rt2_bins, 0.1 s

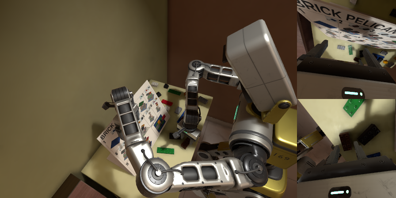R 273 59 52, 0 -1 -100, 97 -25 0, 45. L 503 220 240, 0 0 -100, 0 -100 0, 110. Base. Camera 194 496 851, 38 -56 -73, -87 -49 -8

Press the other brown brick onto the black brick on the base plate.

0 128 128 128 128 128 127 150 128 128 128 128 128 128 0 128 128 128
